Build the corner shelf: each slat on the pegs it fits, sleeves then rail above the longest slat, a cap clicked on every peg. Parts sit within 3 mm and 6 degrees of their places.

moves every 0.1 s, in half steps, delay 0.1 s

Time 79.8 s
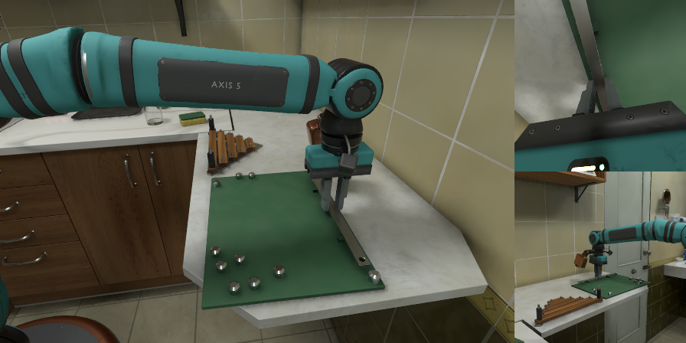C529 R535584361500600501401500489017

R458398547
R433424575
R415458596498498501500
R405480606
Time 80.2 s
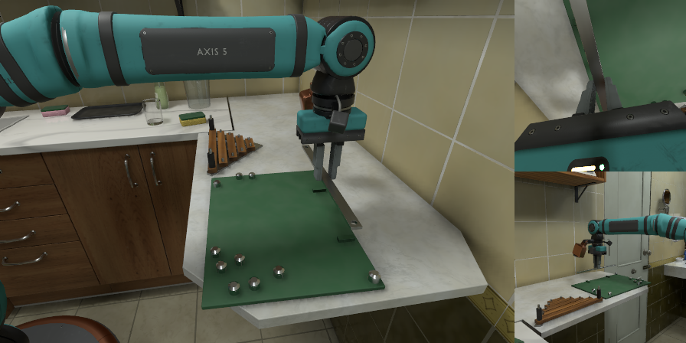C529 R528569369500600501401500490017

R400490610500498500500
R400496610
R398496611
R401496611501498502500
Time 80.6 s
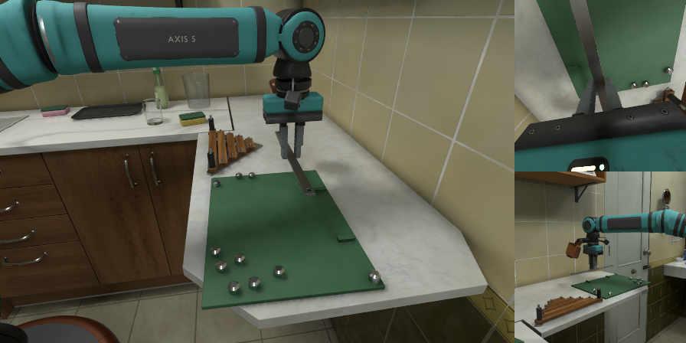C529 R513568387500600500401500489017

R401496611
R401498611501498502500
R398496611
R398496611
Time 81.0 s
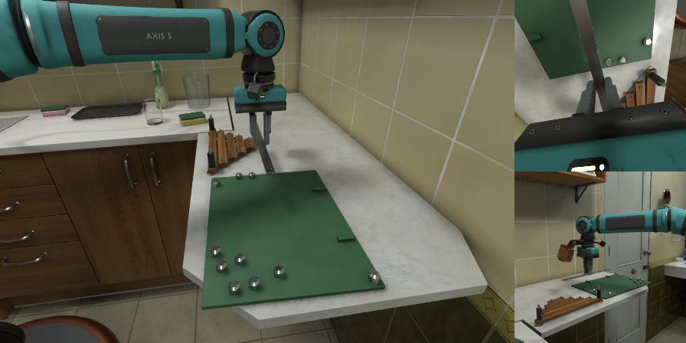C529 R497568406500600500401500488017

R400498610501498502500
R401496611
R401498611
R401498611502498499500
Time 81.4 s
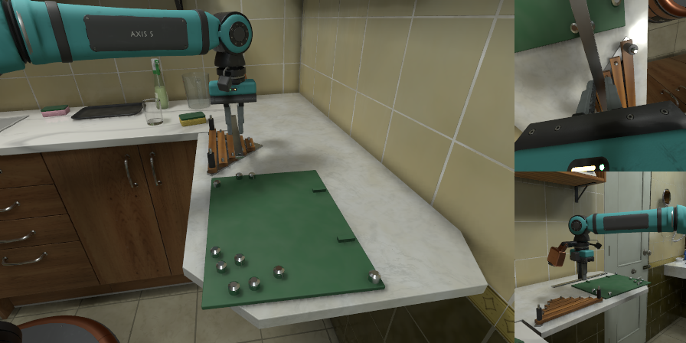C529 R480568424500600499401500487017

R408502601
R420506587
R442508563501498502500
hold
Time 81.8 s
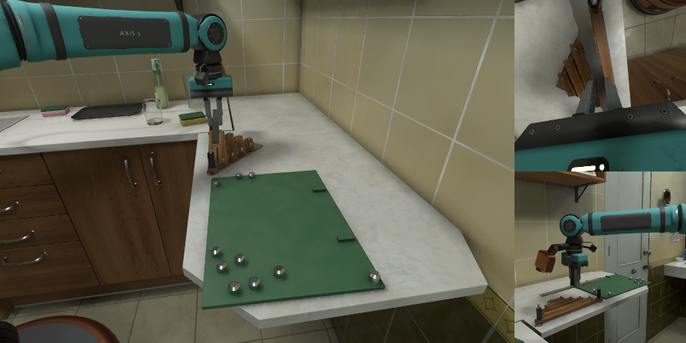C529 R465569442500600500401500486017

hold
R497498502
hold
hold
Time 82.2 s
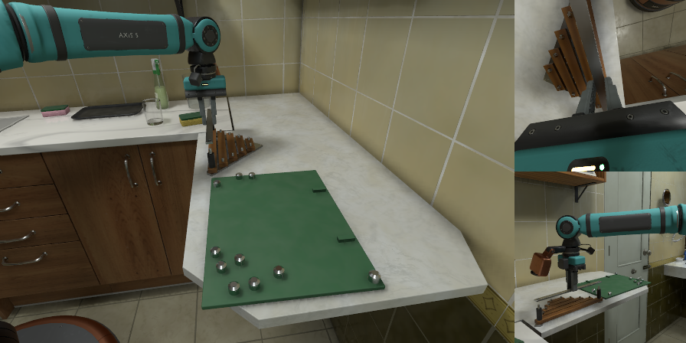C529 R463570444500600500401500485017

R499496498
hold
R499496496
R501496494
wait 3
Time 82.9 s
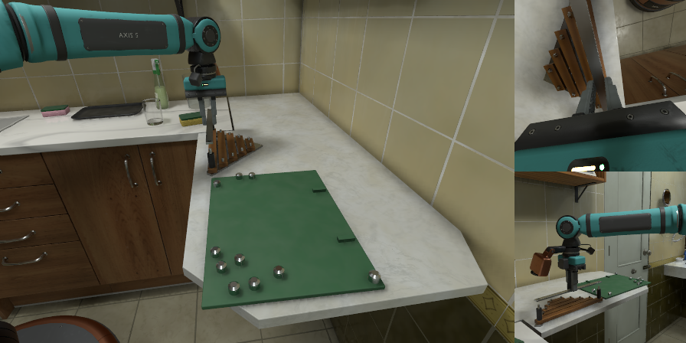C529 R464570443500600500401500485017

R499506498
R496516498502502499500
R496522498
R498522497
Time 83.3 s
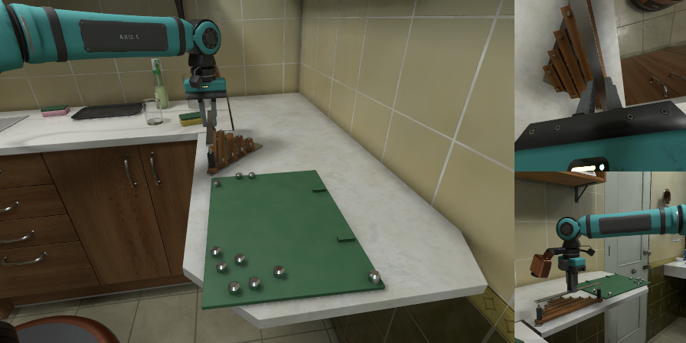C529 R463573444500600500401500486017

R499522498
R499520498
R499514498501500502500
hold
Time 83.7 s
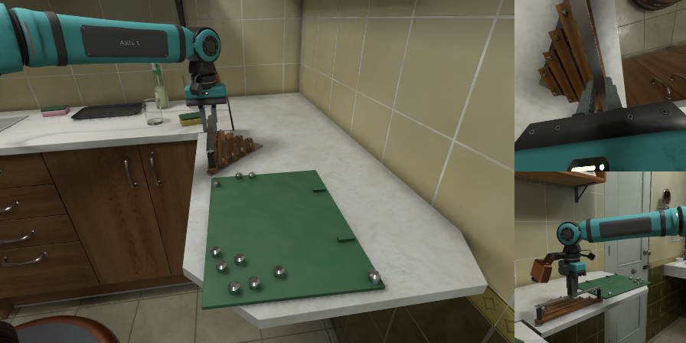C529 R463576444500600500401500486017

hold
hold
hold
R499498498500500500510
R499498498500500500508
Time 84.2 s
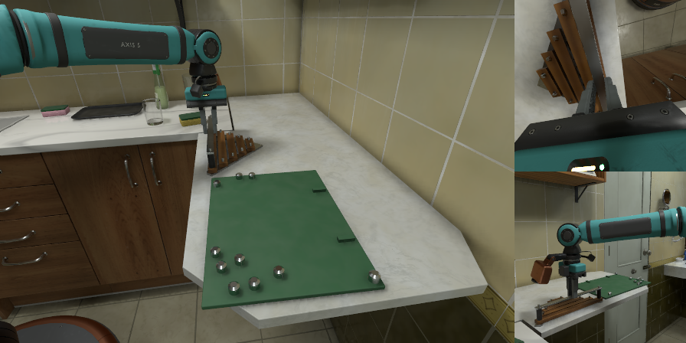C529 R463576443499600501401499486021

hold
hold
R499486496
R501464492
R512450473500492500500
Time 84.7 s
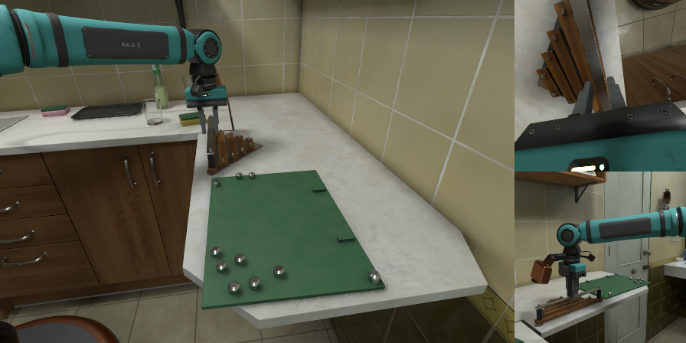C529 R463576443499600501401499486025

R528452441500478500500
R544466412500466500500
R553482393500458500500
R555490386500456500500
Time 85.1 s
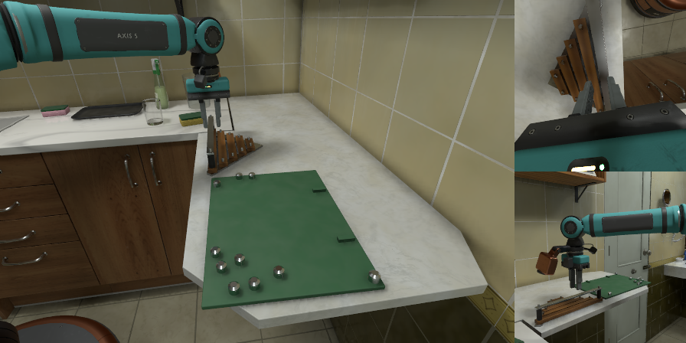C529 R468569434499600501404499474025

R557496385499456498500
R557498385499456498500
R557498385499456498500
R555508389499456498500
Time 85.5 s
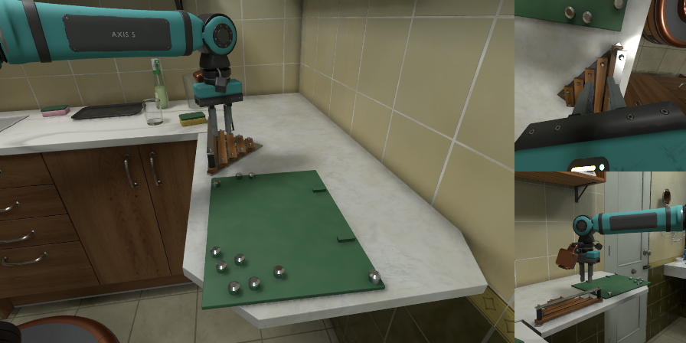C529 R478568415499600501413500450025

R551528394499456498500
R539546416499458498500
R525558446499464498500
R512552473498474501500
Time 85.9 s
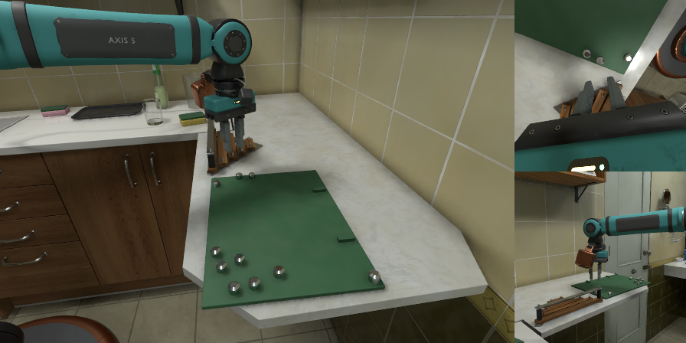C529 R486573399500600501429500430025

R504534489
hold
hold
R497498500
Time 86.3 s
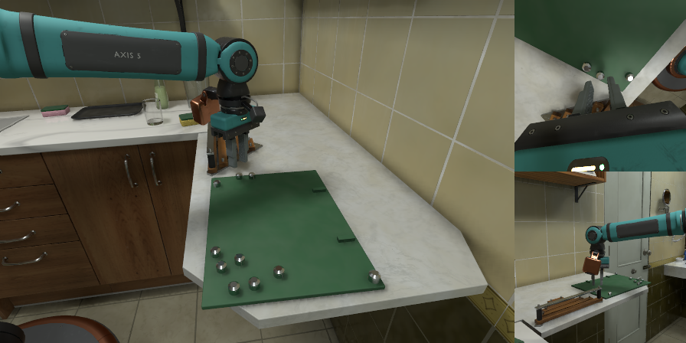C529 R487579397499600500435499424025

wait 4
R498498501
hold
hold
R497498500
hold
hold
R497512500500500497500
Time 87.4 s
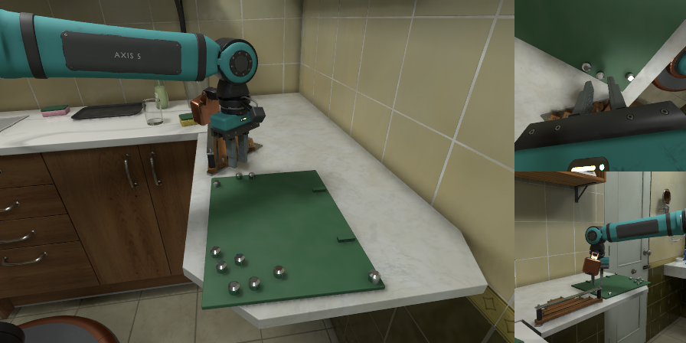C529 R487579397499600500435499424025

R497526500
R497538500
R497540500
R499534498
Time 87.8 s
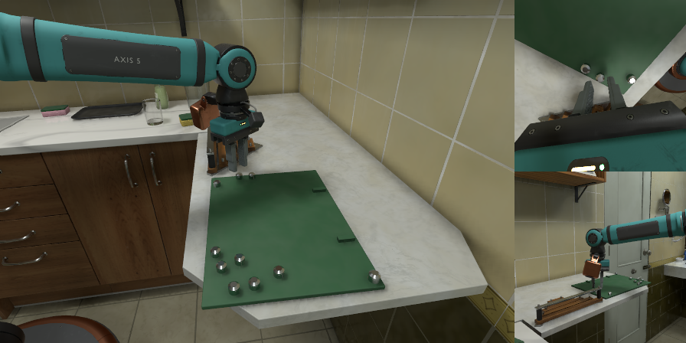C529 R487584397500600500435500424025

R497526500
R499514498
hold
hold
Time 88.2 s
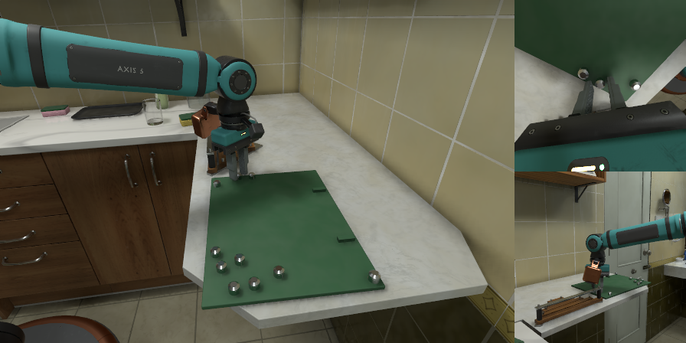C529 R487588397500600500435500424025

R497498500
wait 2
R497498500500500500474
hold
R499498498
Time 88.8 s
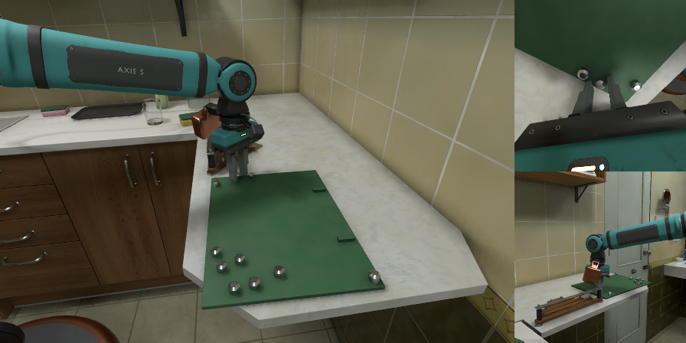C529 R486588397500600500435500424017

hold
R499484498
R497460500
R498426501
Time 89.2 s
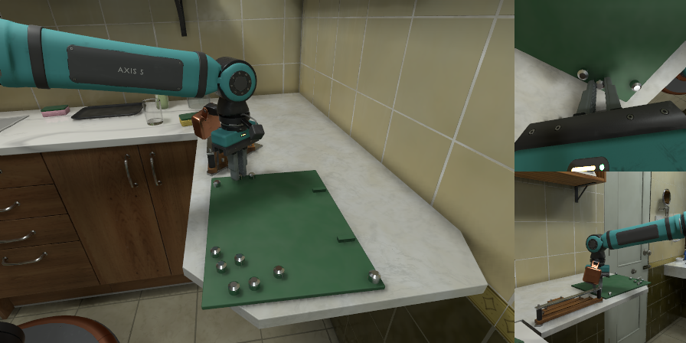C529 R487588397500600500435500424016

R498396504
R490390523
R478404557
R465434591
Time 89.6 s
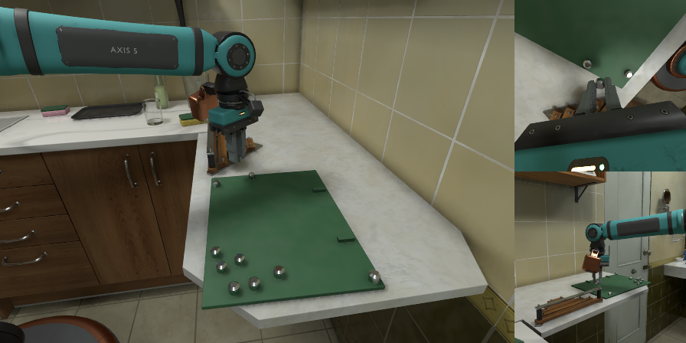C529 R486572399500600500435500424016

R458464614
R453484625
R451492629
R451496629
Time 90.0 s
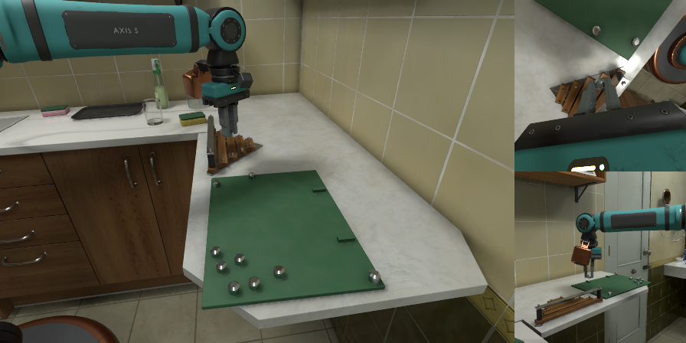C529 R480566418500600499435500424016

R451498629
R451498629
R451500629
R451500629
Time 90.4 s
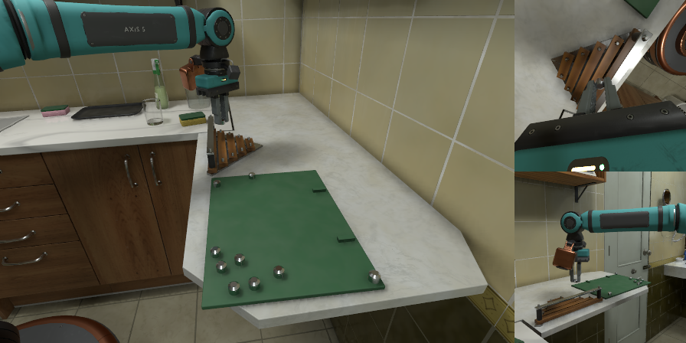C529 R472566439500600499435500424016

R451500629
R451498629
R453498628501500502500
R456498618
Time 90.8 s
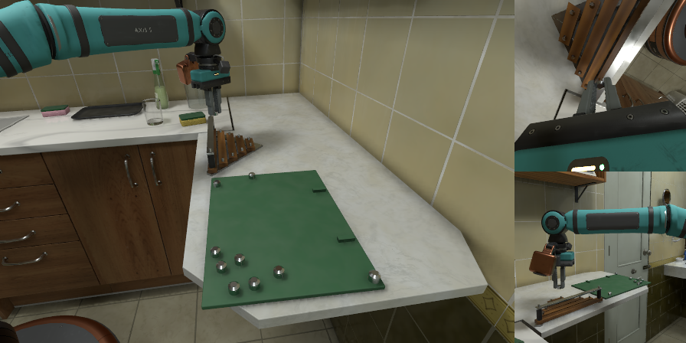C529 R464566461500600499435500424016

R463498600
R471498572
R484496539
hold
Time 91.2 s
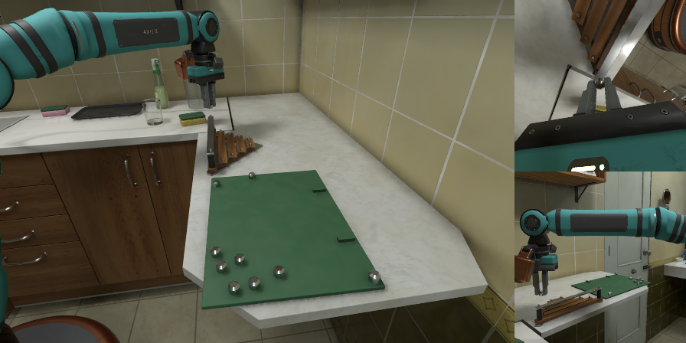C529 R458566478500600499435499424016

hold
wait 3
R499498496
R501496494
hold
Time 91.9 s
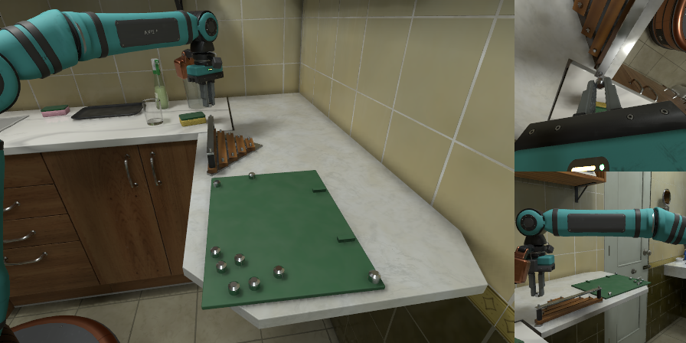C529 R458566478500600500435500424016

hold
hold
R499522498
R499544498
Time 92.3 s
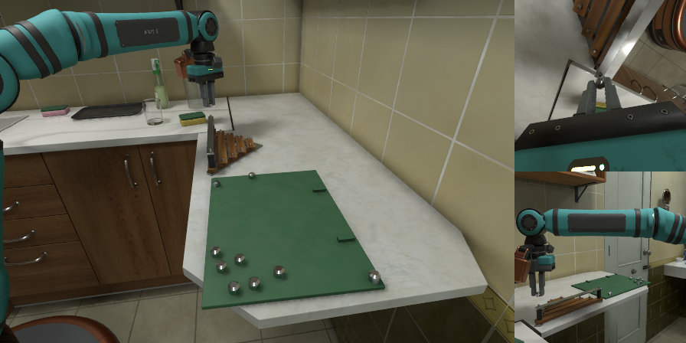C529 R458566478500600500435500424016

R499550498
R498540497
R498528497
R498524497
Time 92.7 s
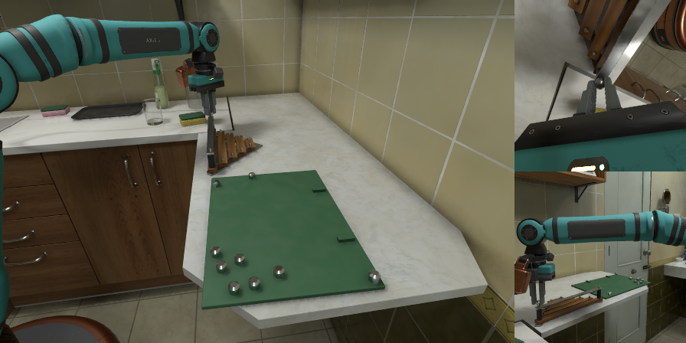C529 R458574478500600500435500424016

R500516497
hold
R500502497
R500496497
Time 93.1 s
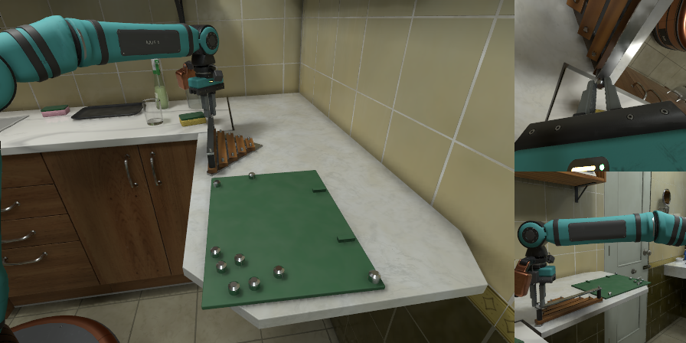C529 R458575478500600500435500424016

R500494497500500500500
hold
hold
hold
R500494497500500500510
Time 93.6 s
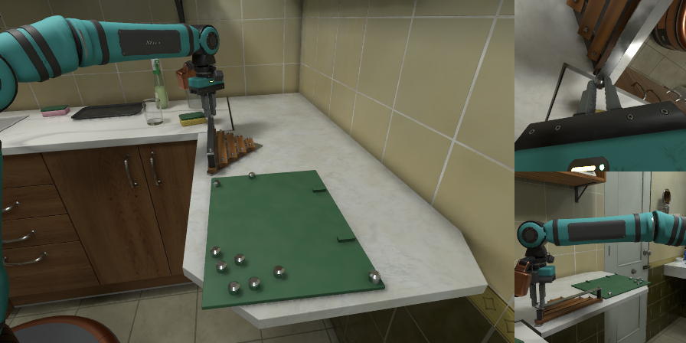C529 R458575478500600500435500424016

hold
hold
hold
R498484497
R499458496
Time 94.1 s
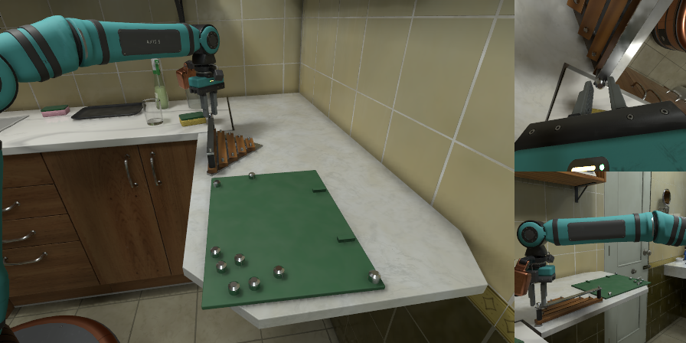C529 R458574478500600500435500424026

R510446473
R528450437
R544466402
R551480382
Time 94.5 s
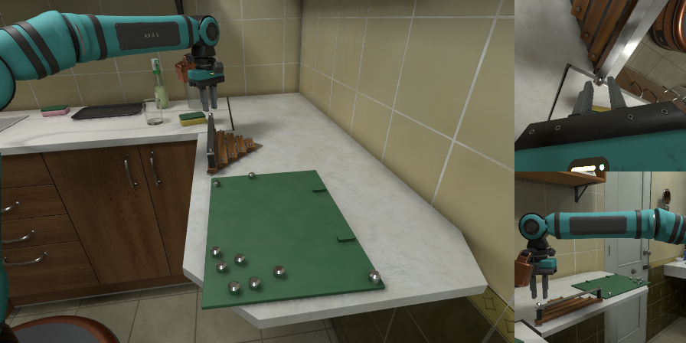C529 R461567473500600500435500424026

R554490375
R554494372
R556496371
R556498371
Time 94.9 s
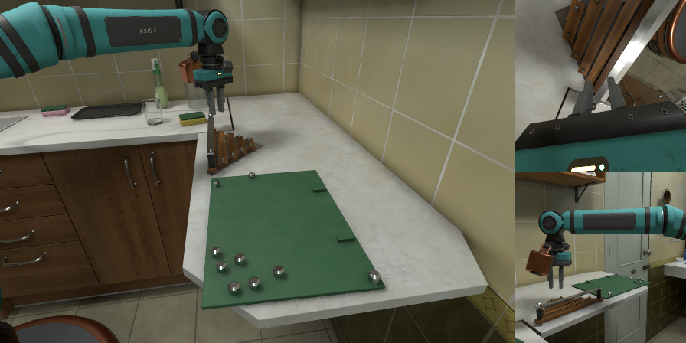C529 R470566453499600501435500424026

R557496372
R557498372
R557496372
R556498371
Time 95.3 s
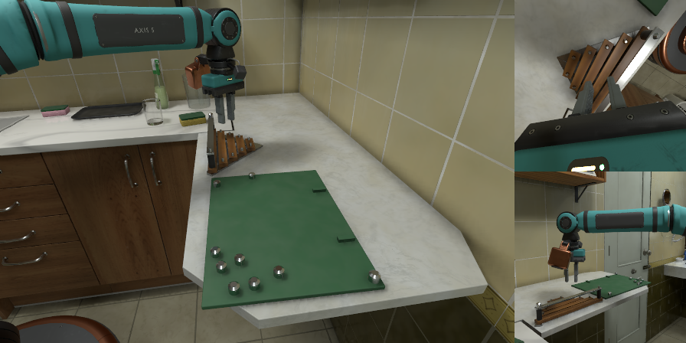C529 R479566432499600501435500424026

R556498371
R556500371
R553514378
R549540391
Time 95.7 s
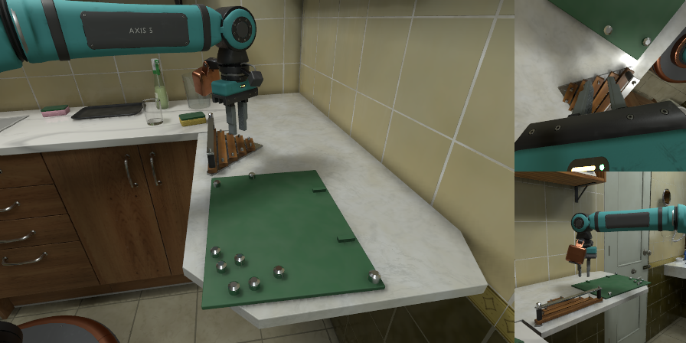C529 R490566408499600501435500424026

R538562417
R522574449
R508562477
R500538493
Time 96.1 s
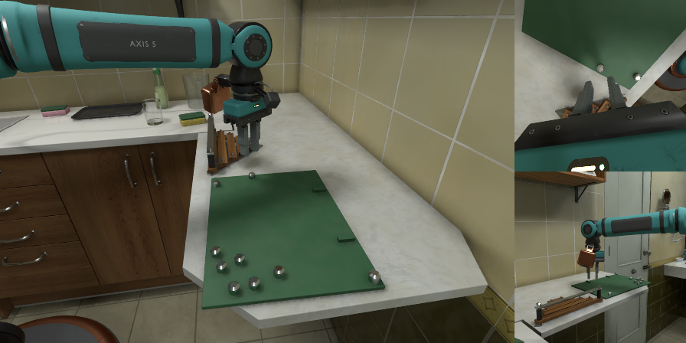C529 R495576397499600501435500424026

hold
hold
hold
hold
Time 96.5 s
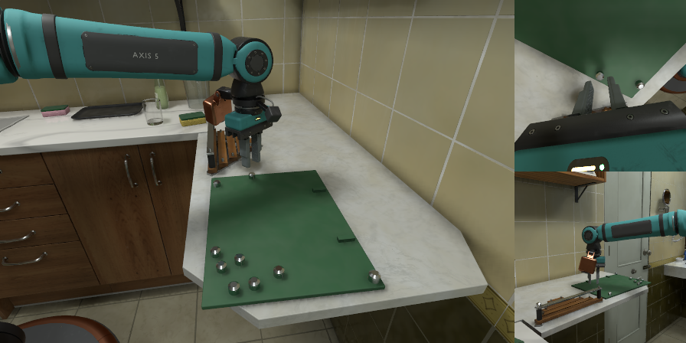C529 R495579397500600500435500424026

hold
hold
R498498501
hold
hold
R497498500
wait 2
R497512500
R497526500
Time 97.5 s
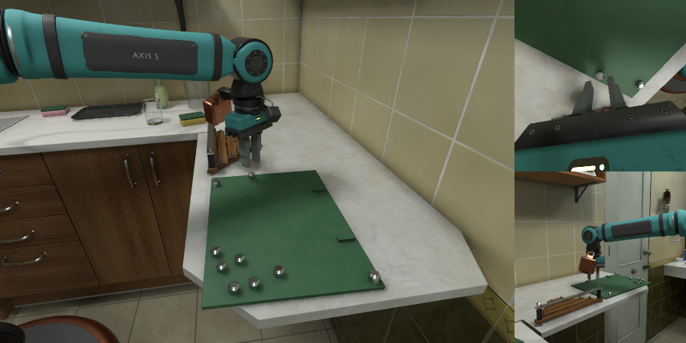C529 R495580397500600500435500424026

R497538500
R500540500
R497534500
R499526498
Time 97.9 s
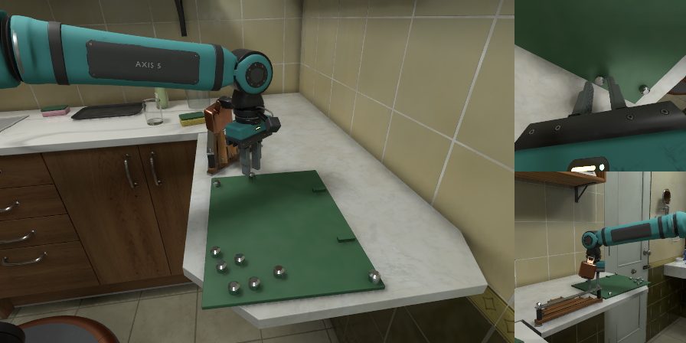C529 R495587397500600500435500424026

hold
hold
R498500501
hold
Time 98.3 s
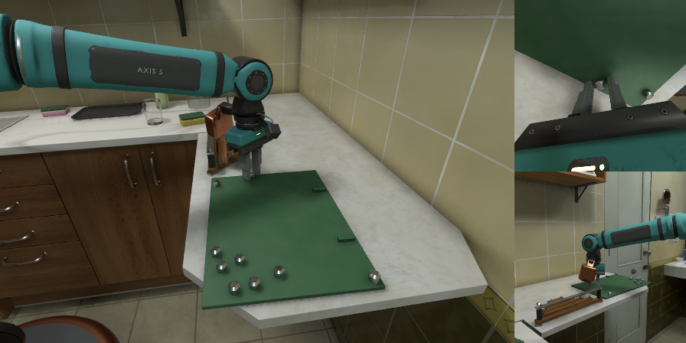C529 R495588397500600500435500424026

hold
hold
R499498498500500500474
hold
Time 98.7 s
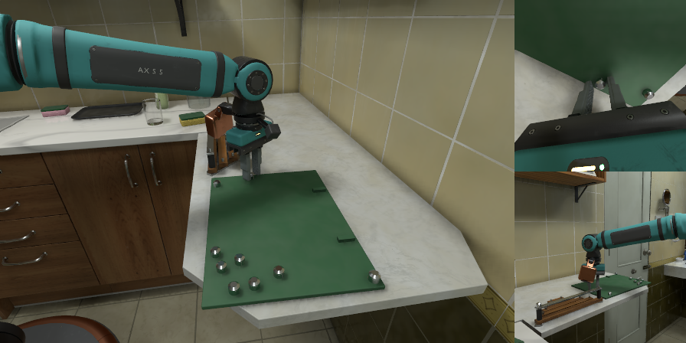C529 R495588398500600500435500424016

hold
hold
R497484500
R497460500
R497426502500494500500
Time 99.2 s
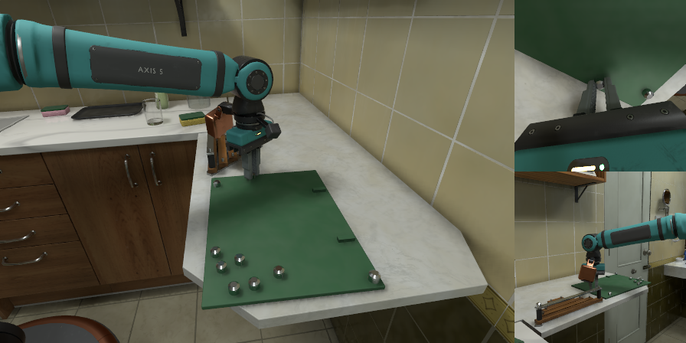C529 R495587397500600500435500424016

R496396505500484500500
R489390526500474500500
R476406558500468500500
R463436590500466500500
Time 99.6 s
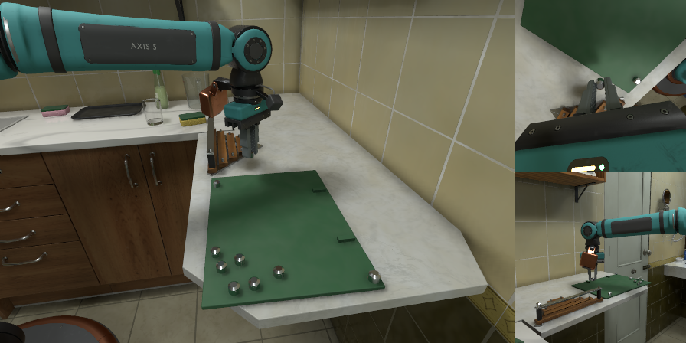C529 R493570401500600500444500417016

R453466615500466500500
R449484626500466500500
R449494628500466500500
R447496627500466500500
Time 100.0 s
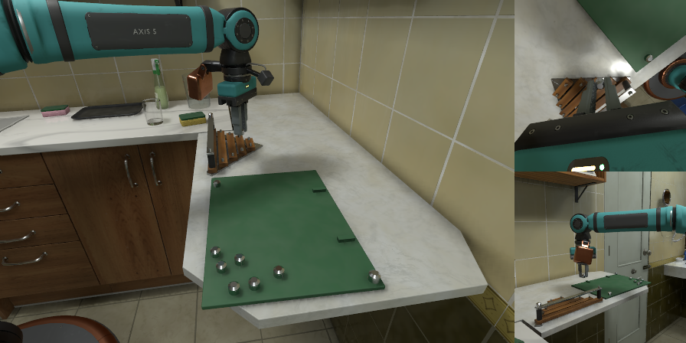C529 R486566421500600499462499408016

R447498627503466500500
R449498628503466500500
R449498628503466500500
R449498628501466502500
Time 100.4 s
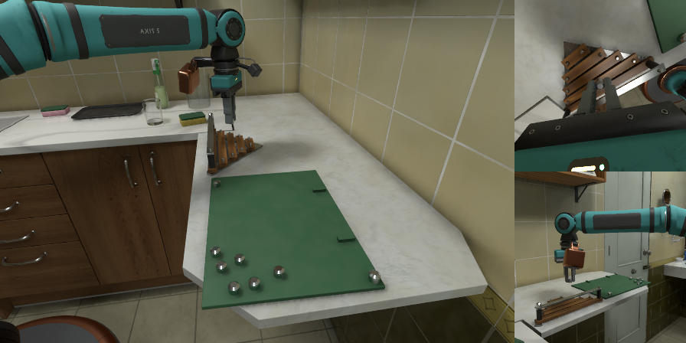C529 R477566445500600500483500401016

R449500628501468502500
R451508624500466500500
R451524619500466500500
R460542597500468500500
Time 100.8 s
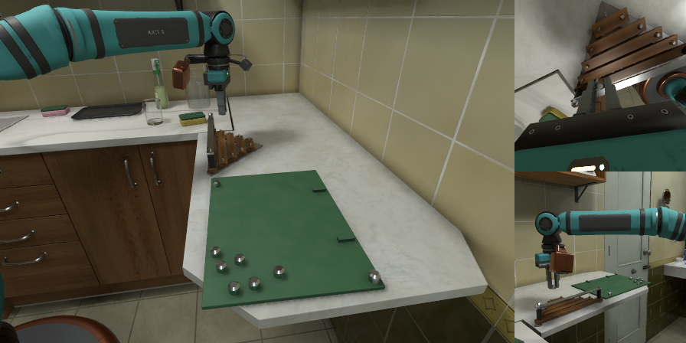C529 R470568463500600499500499400016

R473558565503474500500
R486554531503482500500
R494534509
hold
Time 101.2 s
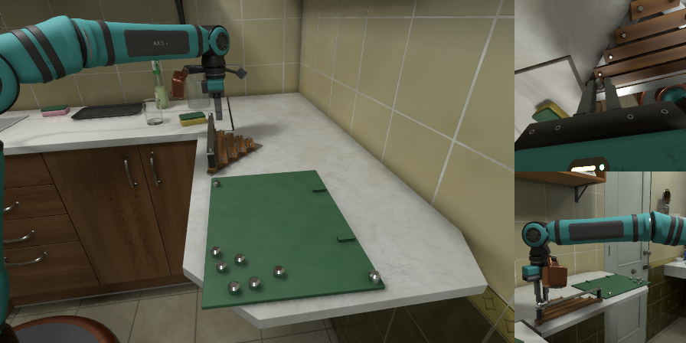C529 R467576472500600500512500401016

hold
hold
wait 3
R501496494
hold
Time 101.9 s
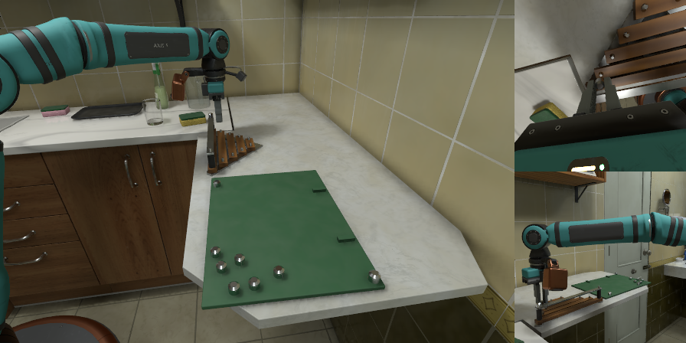C529 R467577472500600500513500401016

hold
hold
hold
R498520497
R498542497
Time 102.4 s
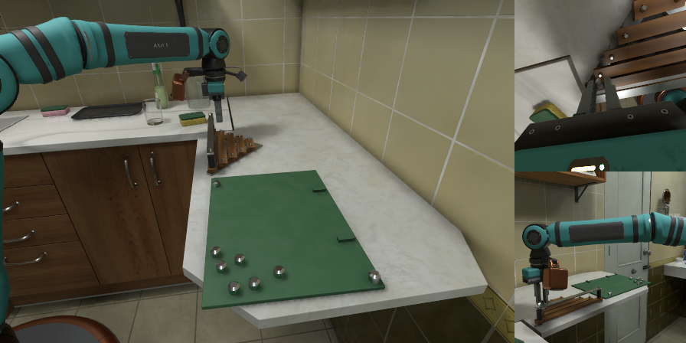C529 R467578472500600500513500401016

R498550497
R499540498
R499530498
R500524497
